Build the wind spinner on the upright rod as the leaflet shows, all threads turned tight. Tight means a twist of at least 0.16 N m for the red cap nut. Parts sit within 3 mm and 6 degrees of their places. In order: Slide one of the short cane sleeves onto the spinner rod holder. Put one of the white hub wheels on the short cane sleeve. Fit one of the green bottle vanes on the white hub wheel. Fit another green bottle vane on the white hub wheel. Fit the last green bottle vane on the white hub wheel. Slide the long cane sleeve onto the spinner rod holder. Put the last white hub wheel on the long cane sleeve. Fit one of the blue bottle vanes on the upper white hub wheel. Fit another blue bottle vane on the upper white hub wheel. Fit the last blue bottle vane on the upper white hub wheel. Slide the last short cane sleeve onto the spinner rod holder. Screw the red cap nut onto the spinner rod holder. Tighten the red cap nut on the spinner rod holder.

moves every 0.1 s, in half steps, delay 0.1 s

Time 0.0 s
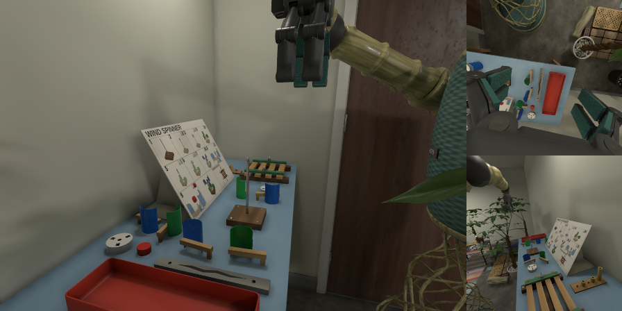C514 R522492331500600499459499409112e568445442

hold
B504500504
B516500515
B531501529
R492506500 B543502541
R493504497 B551502547
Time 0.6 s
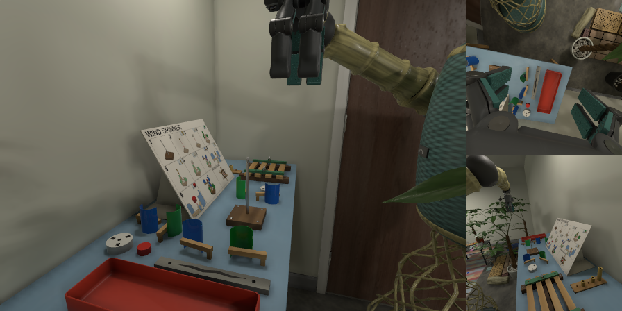C514 R518492325500600499465499406112e559445439

B555502550
B554502550
B547502544
B536501534
B522501520
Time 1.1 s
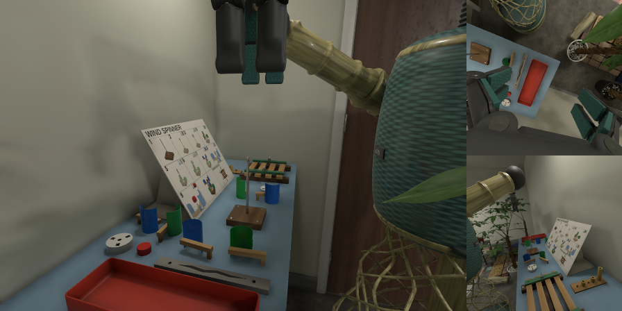C514 R502492306501600499482499402112e524445425

hold
R504498504
hold
hold
hold
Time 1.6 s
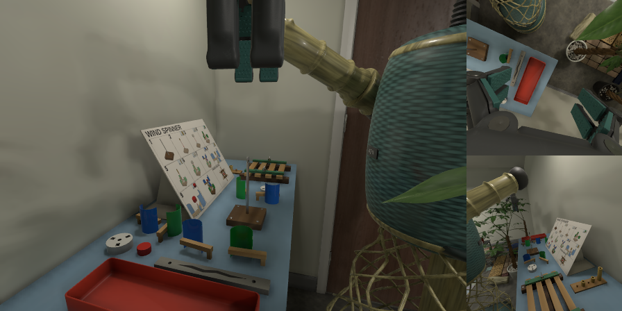C514 R501492304501600499484499401112e517445422

hold
hold
hold
hold
R500498500
R500486500e500488500
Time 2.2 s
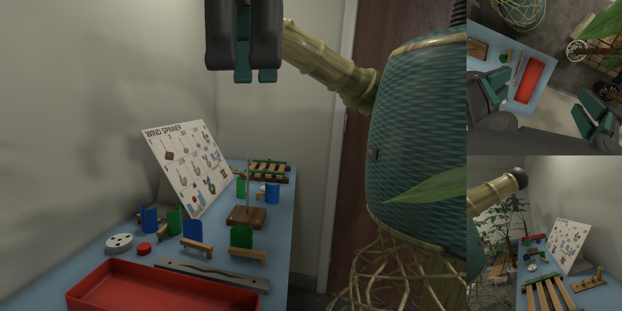C514 R501492304501600499484499401112e517445422

R500472500e500472500
R502458500e500460500
R502448500e502454500
R500450500e502454500
R500456500e500458500
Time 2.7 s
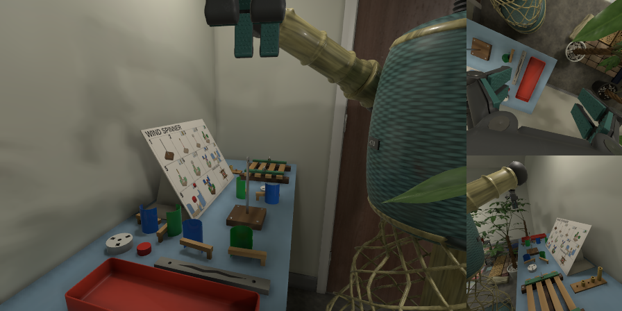C514 R501483304501600499484499401112e517437422

R500458500e500458500
R500460500e500458500
R500460500e500460500
R500460500e500460500
R500468500e498464500
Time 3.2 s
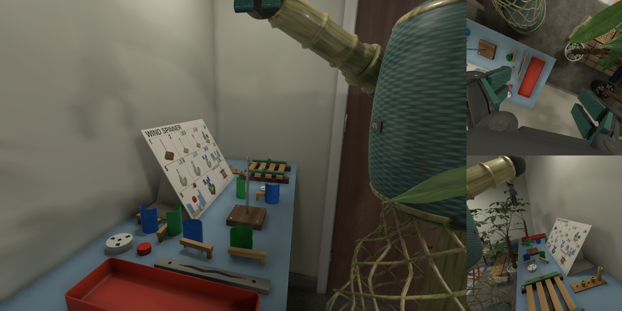C514 R501471304501600499484499401112e517425422

R500482500e496474502
R500496500
hold
hold
hold
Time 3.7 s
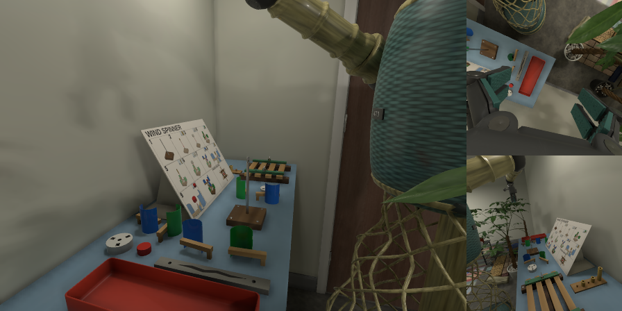C514 R501467304501600499484499401112e517420423

R502498500500500500460
R502502508502504496460
R501506520506510492460
R501512536511520484468
R502520554513530476500
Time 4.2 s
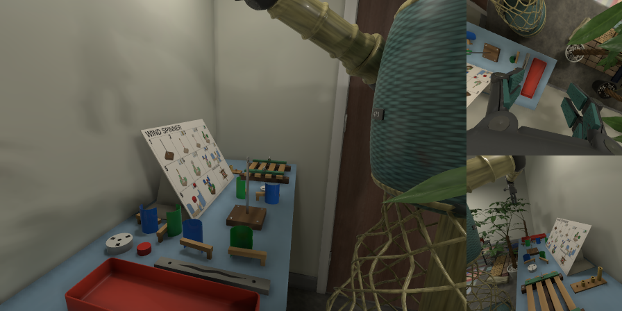C514 R501468306503600501480502402071e517420423

R501528576515544468500
R501534592515554460500
R500540606514564452500
R496544614510572450500
R490546614504576452500e483562654
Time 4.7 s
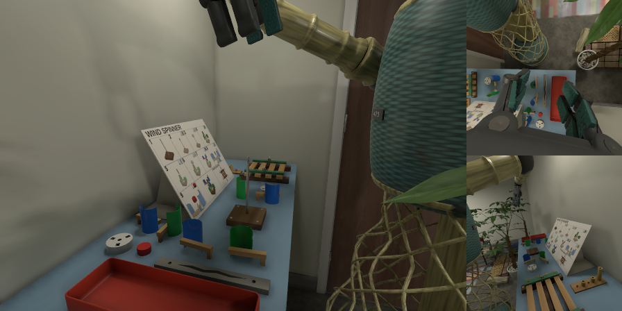C514 R502476327537593505445526420062e511429440

R484548608499578458500
R479552597499580466500
R471558587499584470500
R463564575501588474500
R462568565503590478500
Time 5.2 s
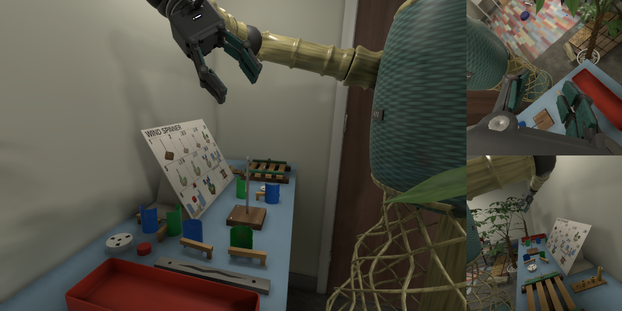C514 R497490354558574467419552474062e511445483

R464570555505590482500e554504620
R466574551505590484500e558488606
R472576559502590486500e567476602
R478578571500588490500e571458588
R485574582500580496500
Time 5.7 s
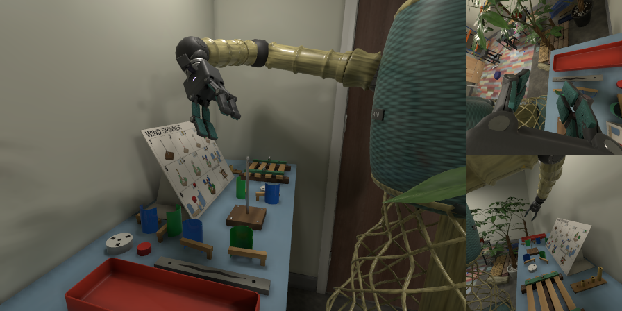C514 R488510370526568431437566541062e526446514

R495564586502568500500
R501554584504556504500
R503546582506546506500
R505540582508538506500
R505536580510532506500
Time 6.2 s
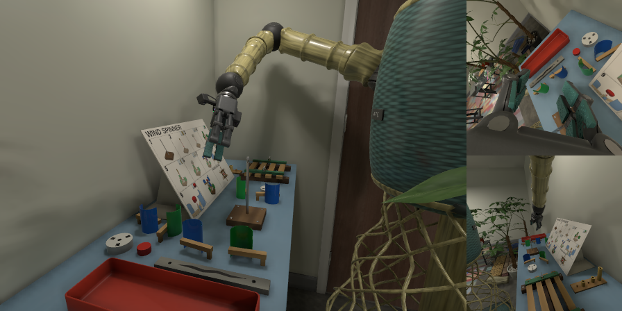C514 R487527393483568429472566570062e543424525

R507534586512528508500
R509536596514528510500e523386407
R510538608516528513500e517402405
R512538618520526513500e509420404
R514536621522524513500e503440414
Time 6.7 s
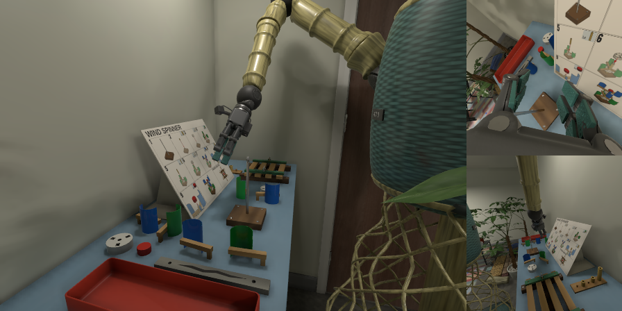C514 R489537419458571443489558581062e550396507

R514536621522522513500
R514534621524518515500
R516532625524516515500
R516530623524512515500
R516530623525510517500e477514483
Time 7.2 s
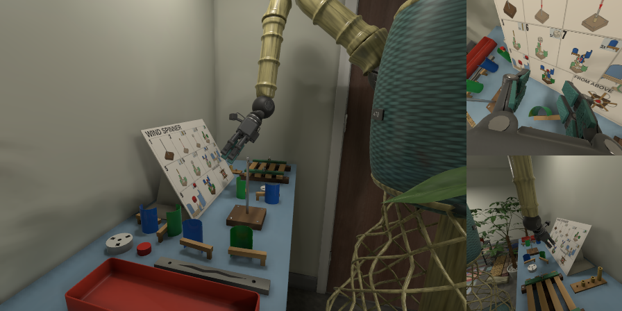C514 R493546452440572466499542591062e550387493

R516530623525510517500
R516530623526508515500
R516528623525506517500
R516528623525504517500
R516526615526504515500
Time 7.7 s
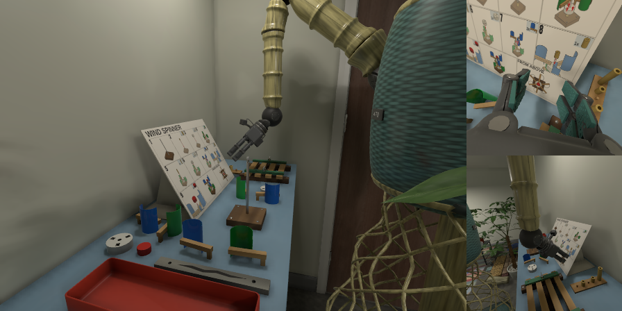C514 R498553486427567486501521598062e544394495

R514522605524502515500
R511518586520502513500
R508514568516502511500
R506510546510500506500
R505506526506500504500
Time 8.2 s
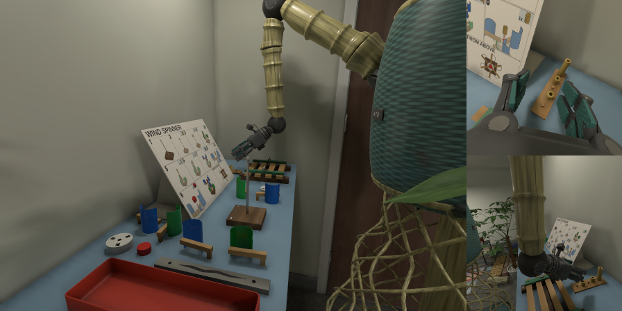C514 R502558512419559500502503600062e541404504

R502502512
hold
R500500498
hold
hold
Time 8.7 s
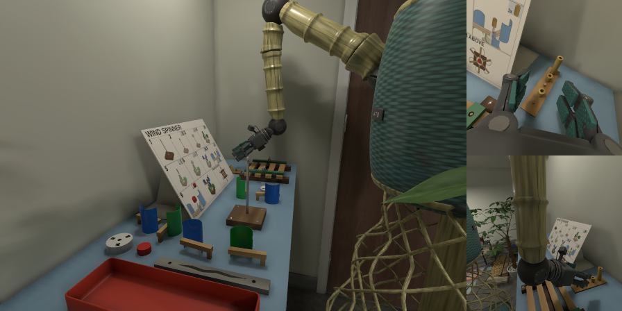C514 R503559516418557501502500600062e541406507

hold
R494510502500500500470
R486524504
R476536503
R468538501
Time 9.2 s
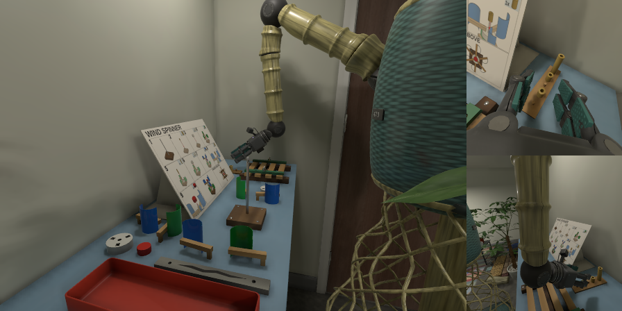C514 R501563517418557501502500600037e539409507

R472532499
R480522497
R490510498
hold
hold
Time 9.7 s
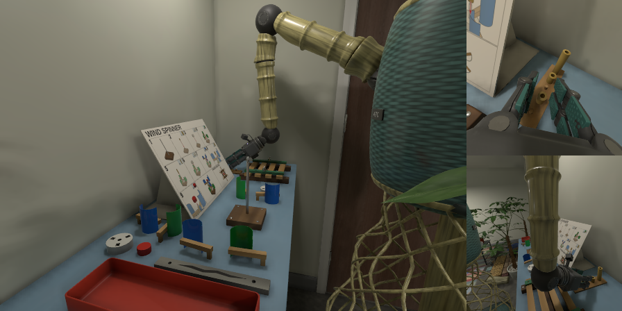C514 R495569517418557501502500600032e535416508

R502498500500500500468
hold
hold
R500500498
hold
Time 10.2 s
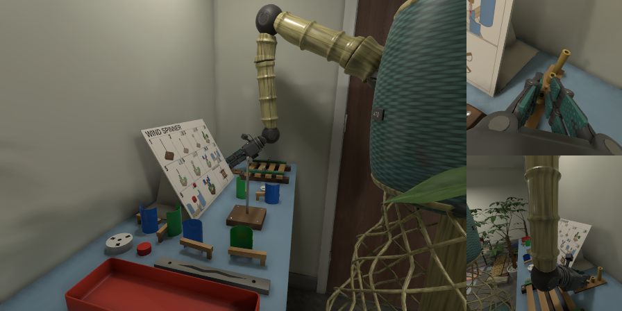C514 R495569517418557501502500600016e535416508

hold
hold
R500484500
R500468496
R509454472502496500500
R518448443502490500500
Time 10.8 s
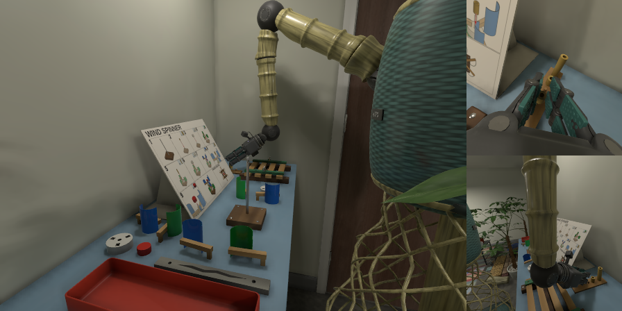C514 R496565516418557501501500600016e536413507

R525448413500472500500e515450462
R530448393500450500500e519450467
R530450385500430500500e525452475
R528452385498418500500e525454475
R526452387498412500500e517458463
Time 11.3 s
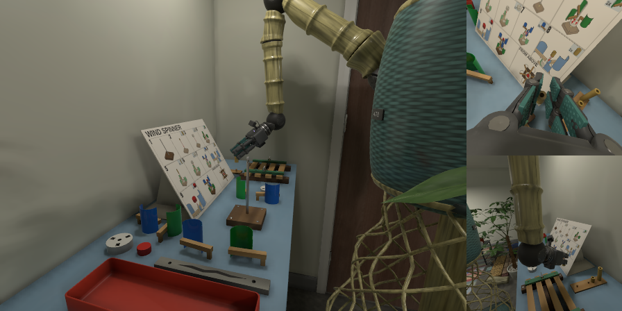C514 R503551490425557468460499592016e541399497

R526450385500408500500e506460440
R528450383500406498500e495464420
R528452383500406498500e487472402
R526452383500406500500e484476385
R526452383500406500500e482482373
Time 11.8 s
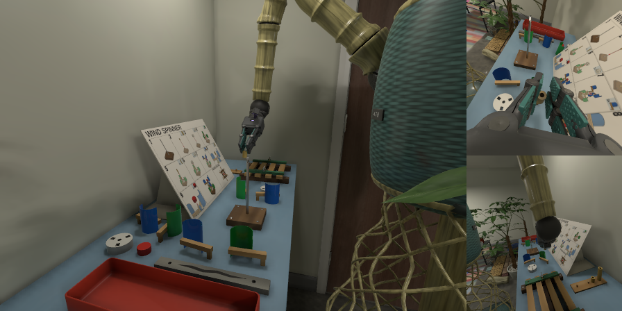C514 R510537458474558422405499531016e542388479

R526450383500410498500e488484370
R524452383500414498500e496488370
R520454381498430498500e508486378
R516458380498452498500e523480419
R510462382498474500500e531472463
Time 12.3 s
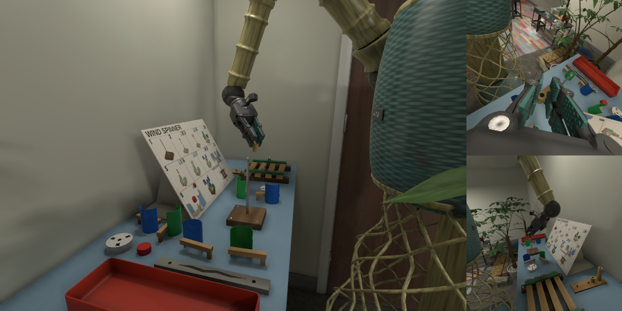C514 R516524426534558426409500458016e541383444

R504470384e530474489
R491484396e514488508
R481500413e496502502
R478506437
R483508457
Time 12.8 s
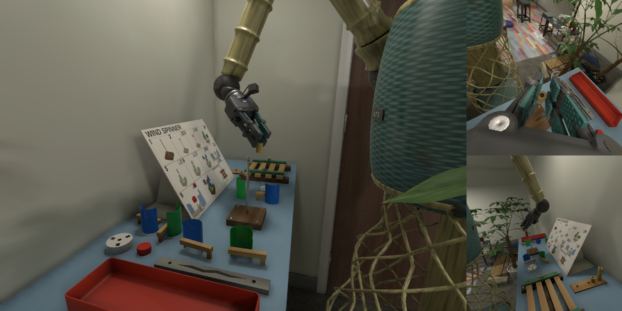C514 R515520399540557429413500451016e546379438

R491504478
hold
hold
hold
hold
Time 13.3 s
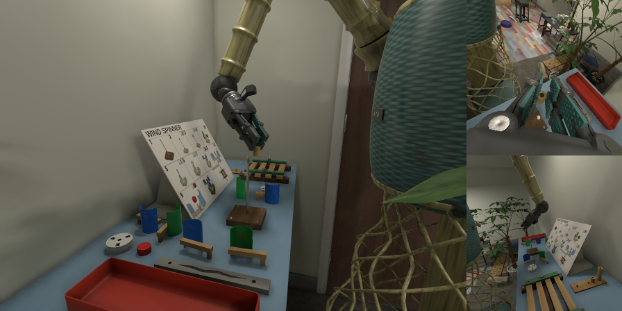C514 R513521395539557428412500452016e545380436

hold
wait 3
R490498512
R479500525
R475502529
R479502523
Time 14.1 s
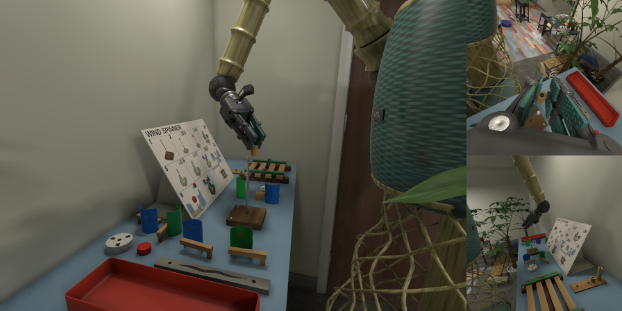C514 R511521397540557428412500452016e544381438

R488504514500500500500
R496504504
R498506500
R500508500
R500510498
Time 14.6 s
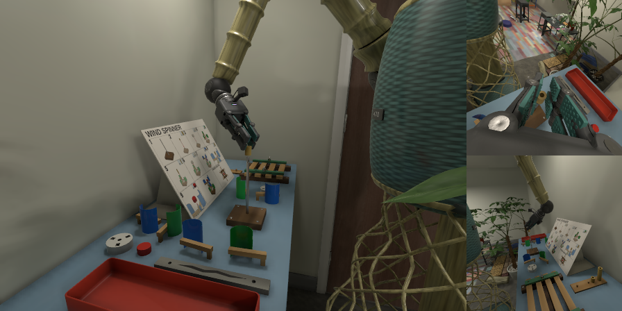C514 R508522401540557428412500452016e542383440

R500508498
R500508500
R500508500e494506496
Re496506494
hold
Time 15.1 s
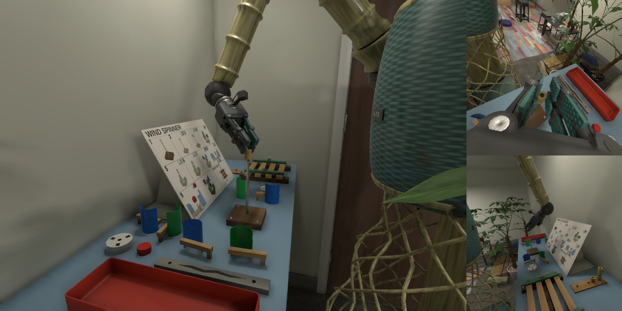C514 R507524401540557428412500452016e540385440

R502500500500500500500
hold
R500502500
R500512498
R500524498
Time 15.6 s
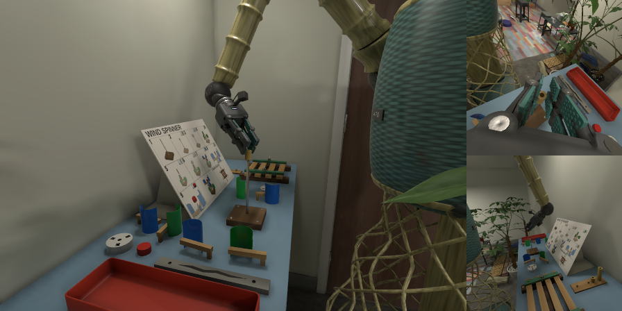C514 R508525401540557428412500452016e540385440

R500518500
hold
hold
hold
hold
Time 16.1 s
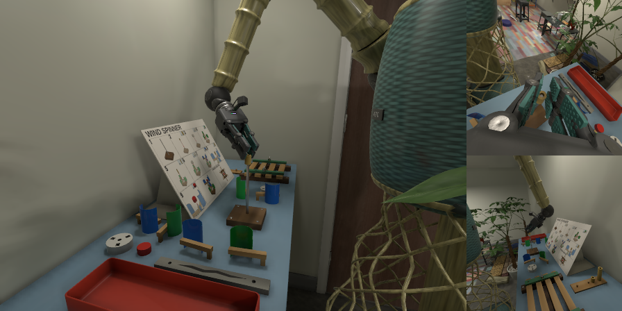C514 R508528401540557428412500452016e538387440

R500524500
R500550500e468536501
R500572500e456552503
R500584498e450562506
R500586498500500500500e450566508
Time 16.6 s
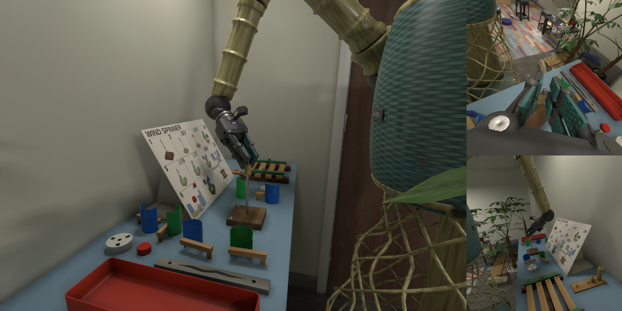C514 R508537401540557428412500452016e532394441

R502584500e452568506
R500580500e458564507
R500572498e464558507
R502554498e474544503
R502538498e482532501
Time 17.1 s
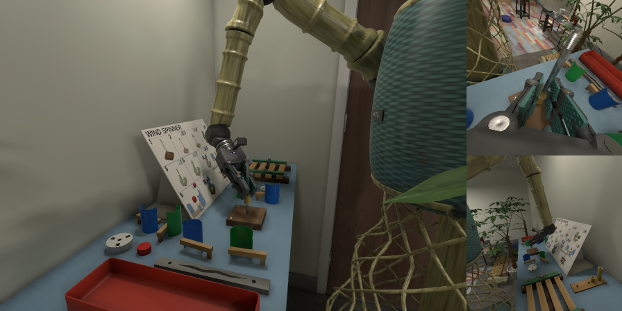C514 R507560401540556428412500452016e519412443

R500524498e488522502
R500518498e492516502
Re496508502
hold
hold
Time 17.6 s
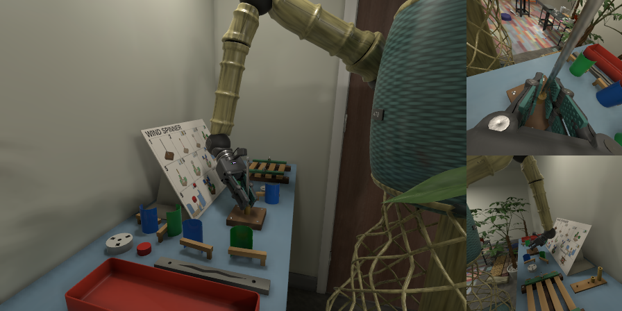C514 R507566401540556428412500452016e516417444

hold
R502500498500500500516
hold
R500498500
hold
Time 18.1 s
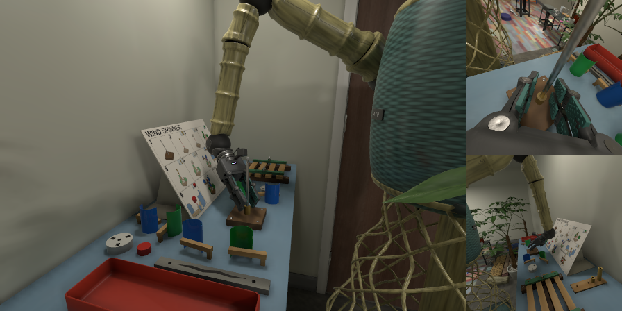C514 R508566401540557428412500452032e516417444

hold
hold
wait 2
R494494510
R487486524
R479472537
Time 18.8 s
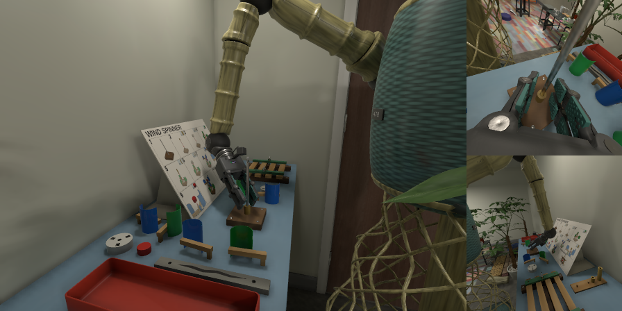C514 R507565402540557428412500452032e516417444

R476458545500498500500
R481436535500492500500e526456495
R489412522500484500500e537440475
R496400512500470500500e541438461
R496398512500458500500e538446455
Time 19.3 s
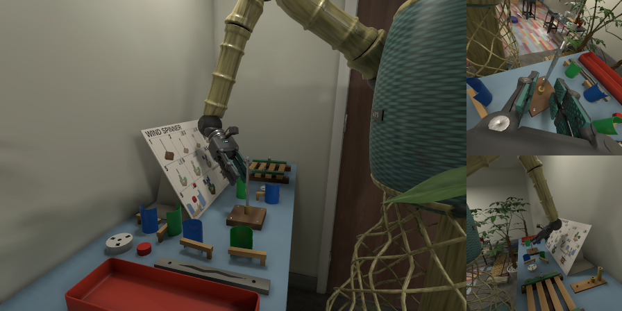C514 R502548411546557431417500444032e522407445

R496398512500442498500e533456477
R492396512500428498500e529464483
R484398505500418498500e520474489
R474404491502414500500e511488484
R455426468500412500500e493512480
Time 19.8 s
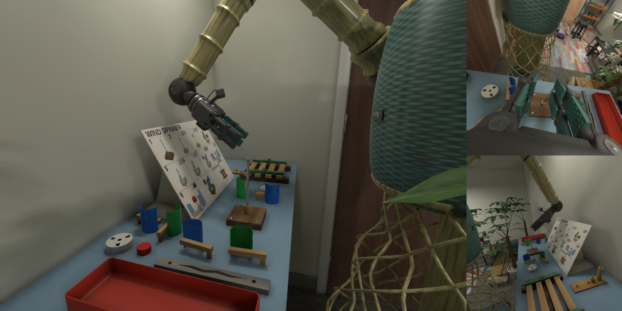C514 R499520414577557471465500406032e531395438

R440454448500412498500e469542479
R432490436502410498500e453568462
R430518430500410500500e452580442
R432536426500412498500e458586429
R436544428500412500500e466580427
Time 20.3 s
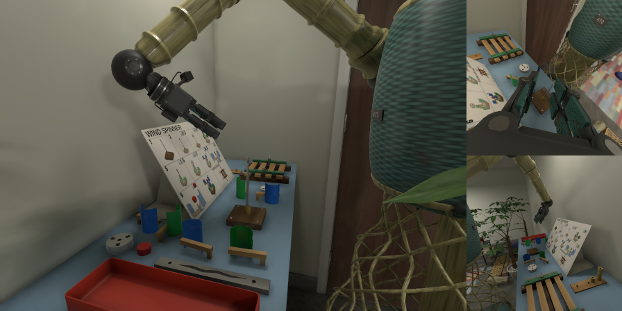C514 R482514400573557537546500411032e524406429

R438552432500412500500e476572429
R438552434500412500500e473574455
R440554436500414502500e473572475
R436558438500414502500e477568481
R438560440500414502500e478560489
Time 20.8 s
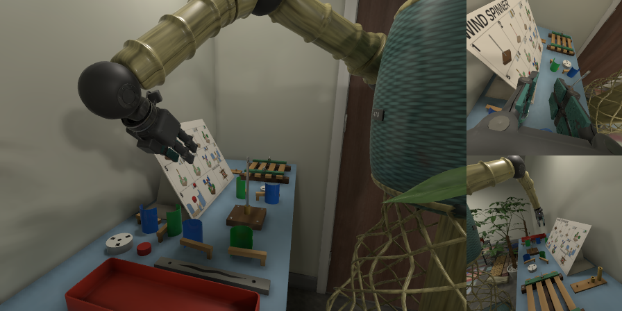C514 R465528383524557579596500471032e516427415

R438564440500414502540e489542484
R440568446500414500540e499522480
R442574452500412500540e490528506
R443574458498416500528e477542541
R449576466498422500500e468558567
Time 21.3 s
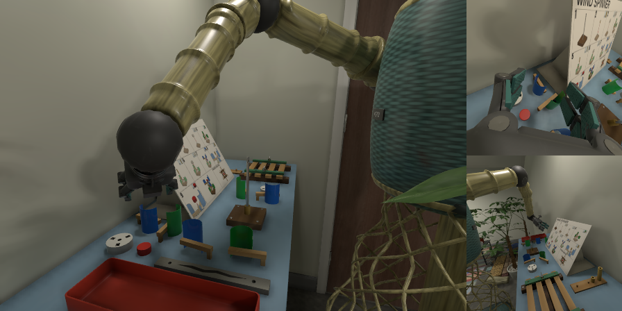C514 R448546369462557573588499547081e512438412

R457568475498434502500e472554563
R465558477498446502500e483536541
R475544481498460500500e489524526
R484530485498474500500e491522520
R490518494498486500500e493518516
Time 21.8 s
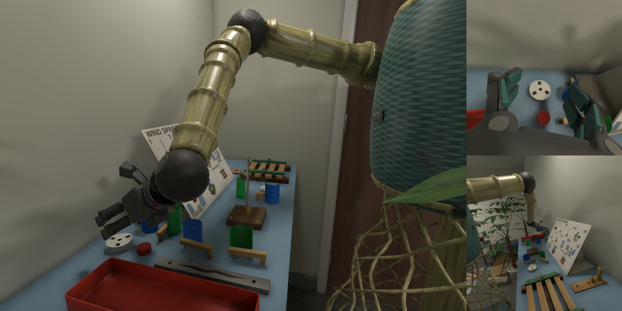C514 R437561364432557546556499583086e506450423

hold
R502502498
hold
hold
hold
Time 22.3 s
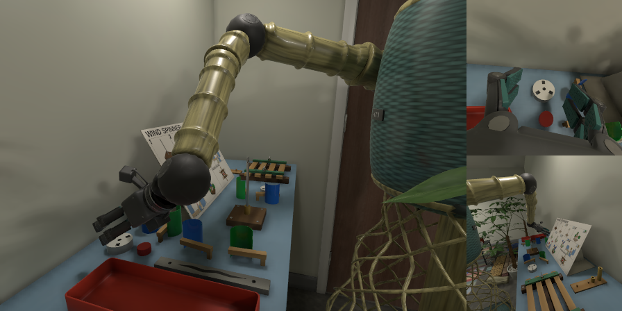C514 R437563363430558543553500585086e506452425

R492520514500500500490
R483538525
R475544525e492536508
R473540521e492538508
R480530513e496526506
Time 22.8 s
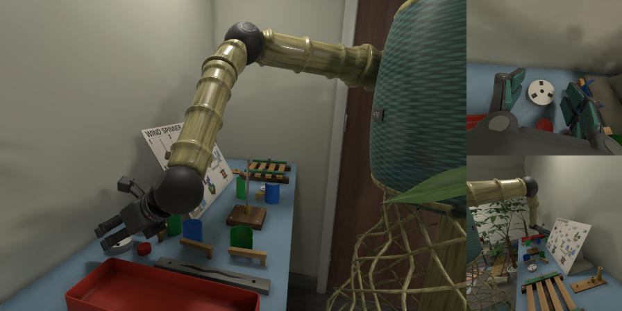C514 R432570368431558543553500585076e505457427

R486520510e498516504
R492510506
hold
hold
R502500498500500500469
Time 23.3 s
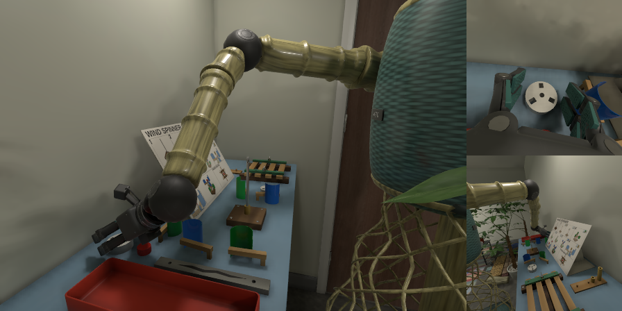C514 R429574370430558543553500585076e504461427

hold
R500500500
hold
hold
hold
R502484500
